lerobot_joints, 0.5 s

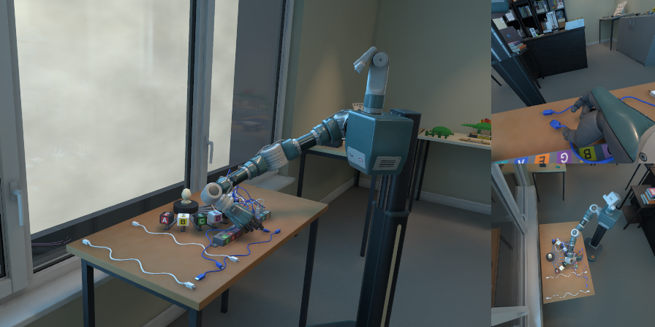R joints 63 8 -79 32 112 -109 -70, 465 -44 43, -68 -27 -68, -36 93 -1, 20, tips 15 22 124, 15 72 125, 6 43 73, -10 41 62, -21 39 59. Torso joints 733. Base. Camera 959 1428 714, -27 -93 -26, -96 26 7
{"j1.pos": 62.6, "j2.pos": 8.2, "j3.pos": -79.4, "j4.pos": 32.3, "j5.pos": 111.9, "j6.pos": -109.3, "j7.pos": -69.5, "grip.pos": 21, "thumb_x.pos": 14.9, "thumb_y.pos": 22.5, "thumb_z.pos": 124.4, "index_x.pos": 15.1, "index_y.pos": 72.1, "index_z.pos": 125.2, "middle_x.pos": 5.9, "middle_y.pos": 43.3, "middle_z.pos": 73.0, "ring_x.pos": -10.2, "ring_y.pos": 40.6, "ring_z.pos": 62.5, "little_x.pos": -21.5, "little_y.pos": 39.0, "little_z.pos": 58.7, "t1.pos": 733.1, "forward.pos": 0.0, "left.pos": 0.0, "turn_left.pos": 0.0}

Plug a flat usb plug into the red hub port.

{"j1.pos": 61.4, "j2.pos": 18.0, "j3.pos": -79.4, "j4.pos": 49.5, "j5.pos": 114.0, "j6.pos": -100.7, "j7.pos": -63.6, "grip.pos": 21, "thumb_x.pos": 15.2, "thumb_y.pos": 22.6, "thumb_z.pos": 124.4, "index_x.pos": 15.0, "index_y.pos": 71.6, "index_z.pos": 125.2, "middle_x.pos": 5.9, "middle_y.pos": 43.3, "middle_z.pos": 73.9, "ring_x.pos": -10.2, "ring_y.pos": 40.6, "ring_z.pos": 66.0, "little_x.pos": -21.3, "little_y.pos": 38.8, "little_z.pos": 58.7, "t1.pos": 732.9, "forward.pos": 0.0, "left.pos": 0.0, "turn_left.pos": 0.0}
